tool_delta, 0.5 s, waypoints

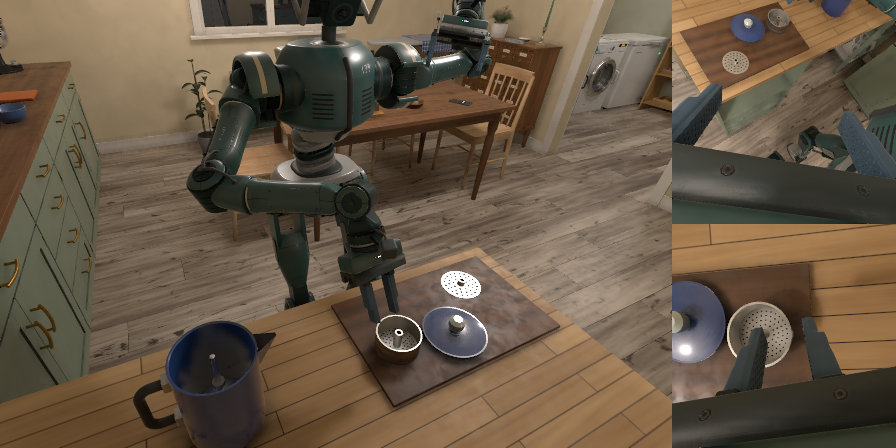R 100 509 470, 27 88 -39, -83 0 -56, 34. L 293 191 980, -27 67 -69, -95 -9 29, 110. Base. Camera 637, 2 57 82, 100 -3 0

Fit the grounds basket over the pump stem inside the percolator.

R489457534502500496500 B500500500
